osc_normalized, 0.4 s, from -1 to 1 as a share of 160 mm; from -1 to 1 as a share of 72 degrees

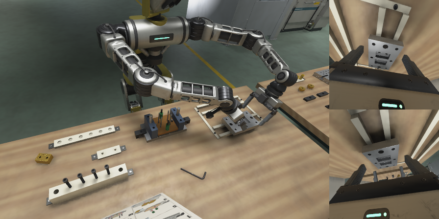R 488 216 73, 1 62 -79, -100 2 0, 110. L 492 328 64, -1 -34 -94, 100 -3 0, 110. Base. Camera 813 -338 627, -62 35 -70, 42 90 8

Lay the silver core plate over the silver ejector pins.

[0.000, 0.009, -0.032, 0.000, 0.000, 0.003, -1.00, 0.003, 0.002, -0.001, -0.004, 0.001, 0.003, -1.00, 0.000, 0.000, 0.000]
